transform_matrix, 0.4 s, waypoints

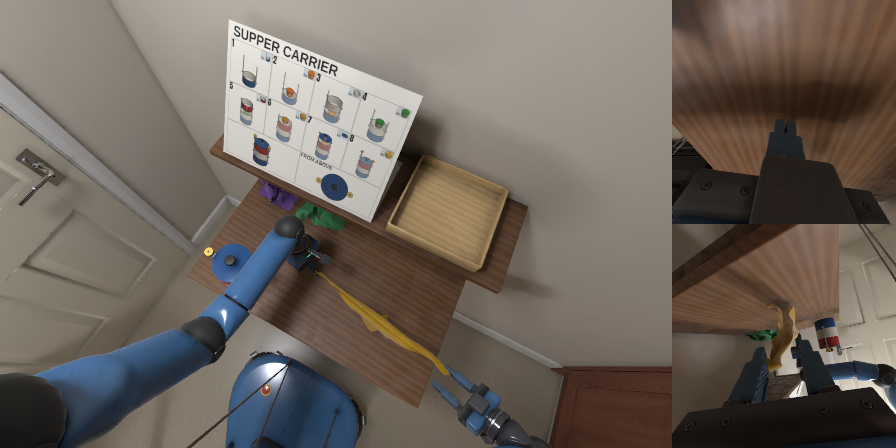R 399 -317 138, 27 84 -48, -95 33 3, 40. L 514 129 53, -5 -27 -96, 97 -25 2, 2. Base. Camera 293 -51 1037, 36 17 -92, 47 -88 2
right matrix: -0.178 -0.945 0.274 0.399 -0.443 0.325 0.835 -0.317 -0.879 0.028 -0.477 0.138; gripper: 0.040
left matrix: 0.242 0.969 -0.051 0.514 0.931 -0.247 -0.271 0.129 -0.275 0.018 -0.961 0.053; gripper: 0.002
base: 0.000 0.000 0.000

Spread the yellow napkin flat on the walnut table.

right matrix: -0.180 -0.939 0.293 0.399 -0.442 0.343 0.829 -0.326 -0.879 0.020 -0.476 0.142
left matrix: 0.239 0.970 -0.043 0.516 0.940 -0.243 -0.241 0.142 -0.244 0.017 -0.970 0.051; gripper: 0.000
